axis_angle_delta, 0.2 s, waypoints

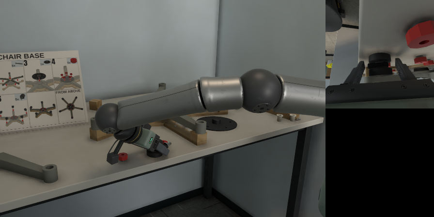R 592 258 23, -7 -77 -64, 100 -8 0, 71. Camera 75 974 427, 54 -79 -30, -82 -57 1

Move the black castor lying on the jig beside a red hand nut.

position: 0.0 0.0 0.1; rotation: 0.97 0.12 -0.21 0.3; gripper: 7.1
